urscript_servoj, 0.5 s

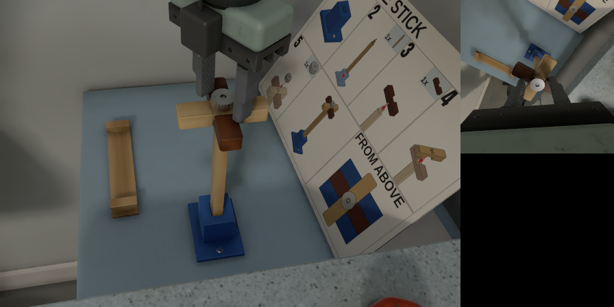R joints -21 32 -11 83 7 65 154, 601 134 265, 0 0 -100, 57 -82 0, 44. Torso joints 512. Camera 517 -213 574, 18 64 -75, 98 -21 6
servoj([-0.3635, 0.5659, -0.1921, 1.4423, 0.1155, 1.1411, 2.6870])
rq_move(152)
set_torso([0.512])

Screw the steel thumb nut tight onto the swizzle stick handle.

servoj([-0.3712, 0.5308, -0.2042, 1.3547, 0.1032, 1.2670, 2.6978])
rq_move(115)
